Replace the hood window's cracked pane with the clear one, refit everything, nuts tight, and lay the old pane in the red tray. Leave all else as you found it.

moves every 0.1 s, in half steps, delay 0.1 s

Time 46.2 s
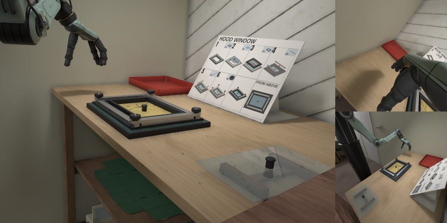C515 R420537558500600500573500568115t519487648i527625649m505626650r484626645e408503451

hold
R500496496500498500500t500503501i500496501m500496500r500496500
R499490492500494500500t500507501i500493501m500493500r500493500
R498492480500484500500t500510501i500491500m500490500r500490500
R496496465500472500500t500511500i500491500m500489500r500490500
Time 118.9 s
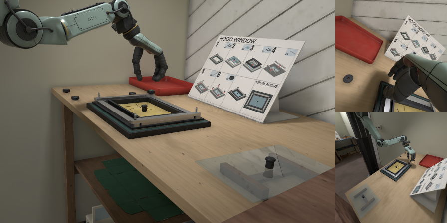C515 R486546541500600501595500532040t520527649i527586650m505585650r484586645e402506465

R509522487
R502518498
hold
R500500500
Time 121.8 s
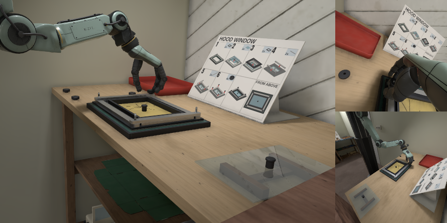C515 R484556541499600505596499527043t519526649i527586650m504590651r484587645e399509461

R530500525i500499500
R546498483i500501500
R545498452
R533500433
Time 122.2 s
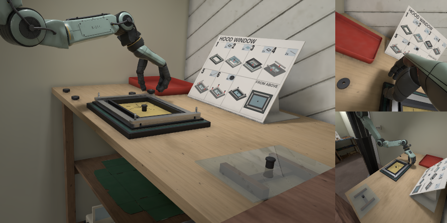C515 R491556541499600505596500528040t519526649i527586650m505585650r484586645e404505465

R518498425
R492500437
R465500466t497505499
R457502512t500501500
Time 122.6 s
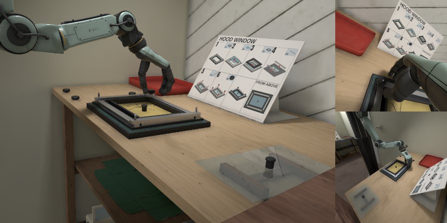C515 R491556530499600505596499528041t519526649i527586650m505585650r484586645e401509458

R462502554
R470500579i500499500
R471502585i501494500
R496502562
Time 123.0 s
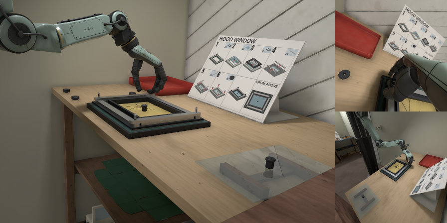C515 R484556541499600505596499527043t519526649i527587650m505589650r484587645e399509461

R530500525i500499500
R546498483
R545498450i500501500
R533500433
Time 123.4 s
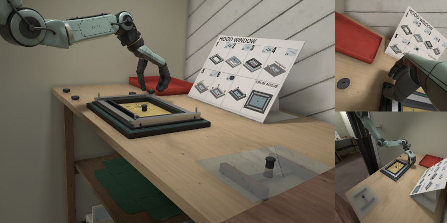C515 R491556541499600505596500528040t519526649i527585650m505585650r484586645e404505464

R518498427
R492500437t494505499
R465500466
R457502512
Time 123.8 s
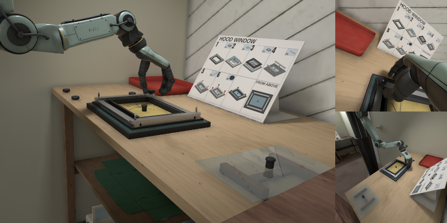C515 R491555530499600505596499528041t519526649i528586650m505585650r484586645e401509458

R462502554
R470500579t501500500
R471502585i500494499
R496502562
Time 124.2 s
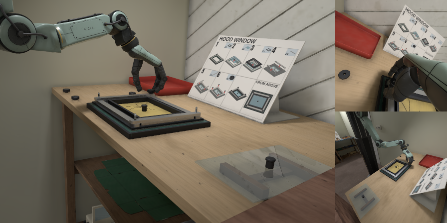C515 R484555541499600505596499527042t519527648i528587650m505589650r484587645e399509461

R528500525i500499500
R546498483
R545498450i500501500
R533498433
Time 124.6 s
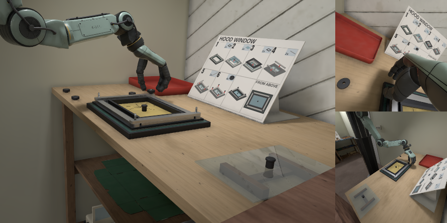C515 R490556543499600505596500528040t520527649i527585650m505585650r484586645e403505466

R518500427
R492500439t494504499
R465500466t496505499
R457502510t499501500
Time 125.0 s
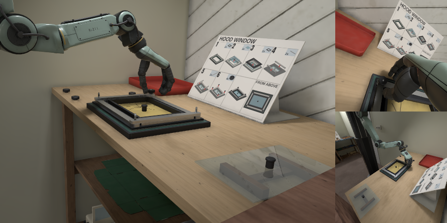C515 R490555529499600506596499528040t519527648i527586650m505585650r484586645e399511456

R462502554
R470500579
R473502586i500494499
R496502562i500498500
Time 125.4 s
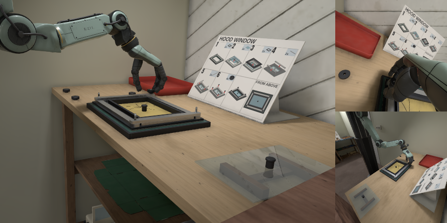C515 R484556543499600505596499527041t519527649i527586650m505587650r483589646e399508463

R528500525
R546498483
R545498450
R533498433
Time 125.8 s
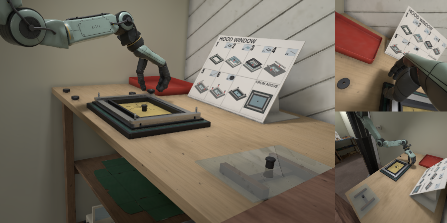C515 R490556543499600505596500528040t519527649i527585650m505585650r484586645e403505466

R520498428
R494500439
R465500466t497505499
R455502509t500501500
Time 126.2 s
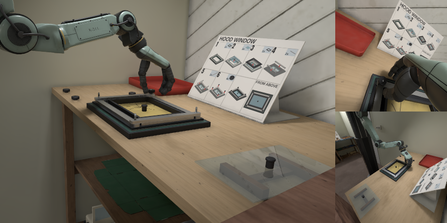C515 R490555529499600506596499528040t519526649i527585650m505585650r484586645e399510456

R460502554
R470500579
R473502586
R496502562
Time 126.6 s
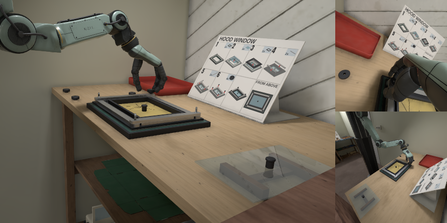C515 R484555541499600505596499527043t519527649i527586650m504590650r484587645e399509461

R528500525
R546498483
R545498452
R533498433
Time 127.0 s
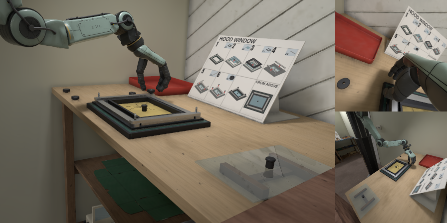C515 R490555543499600505596500528040t519527649i527586650m505585650r484586645e403505466

R519498430
R496502463494500497500t494504499
R474502513490500497500t496506499
R473504529t499502500
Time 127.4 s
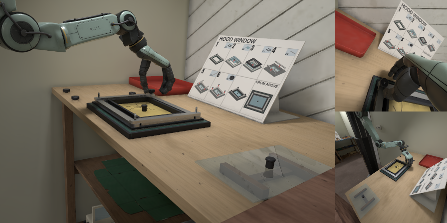C515 R491555534500600502596500528040t519526649i527586650m505585650r484586645e402508461

R486502517496500500500
Rt501499500
hold
hold
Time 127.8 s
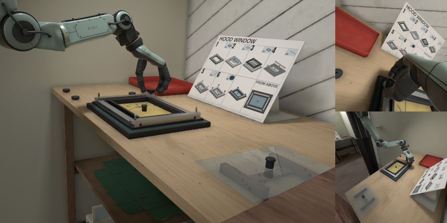C515 R489556536500600500596500527040t519527649i527586650m505585650r484586645e401508462

R500500502
hold
R500500504
R500500502
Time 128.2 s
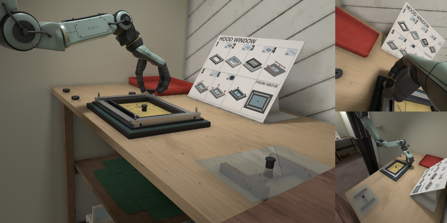C515 R489556536500600500596500527040t519526649i527586650m505585650r484586645e401508462

hold
hold
R495500469506500501500
R489498449510500503500
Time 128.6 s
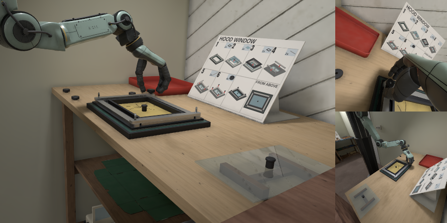C515 R489556536500600501596500528040t519526649i527586650m505585650r484586645e401507462

R481498488
R473500547
R470502581
R475502584i500493499
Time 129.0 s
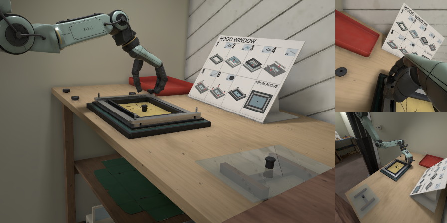C515 R484555540499600505596500527044t519526649i527587650m504591651r484586645e399508462

R504500555i500498500
R535498516502500500500i500501500
R549498473i500501500
R544500444
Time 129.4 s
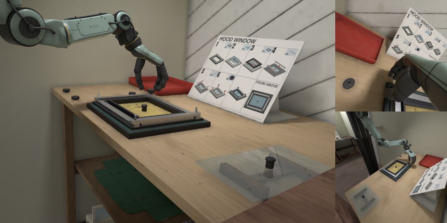C515 R489555544499600505596500527040t520526648i527586650m505585650r484586645e404505466

R529500429
R513498429
R488500444t494505499
R462502476t498504500
